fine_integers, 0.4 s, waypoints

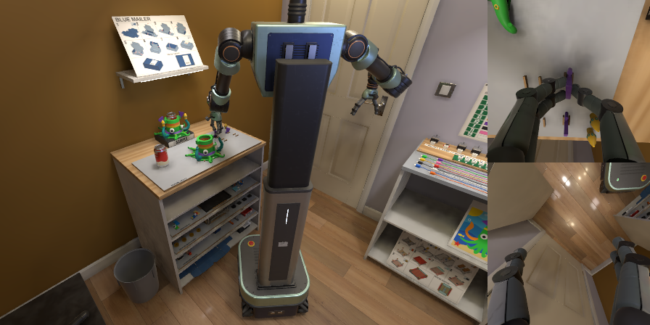R 425 -591 1077, 0 0 -100, 0 100 0, 126, tips 0 -75 146, 12 74 147, -12 74 147. L 536 331 912, 0 0 -100, 75 66 0, 3, tips 0 10 145, 12 -9 146, -12 -10 146. Base. Camera -962 260 1625, 84 -6 -54, -7 -100 1
42531,-59114,107733,4,-31393,-34,12610,0,-7490,14558,1152,7364,14673,-1151,7365,14673,53647,33062,91152,12850,28625,-10,257,0,1014,14479,1152,-948,14642,-1152,-958,14620,0,0,0

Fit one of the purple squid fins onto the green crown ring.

42507,-59107,107750,3,-31383,-45,12610,0,-7487,14559,1152,7360,14675,-1152,7360,14675,52806,33120,99350,12704,28307,-315,0,0,-491,13723,1151,193,14140,-1152,185,14129,15,-6,-1
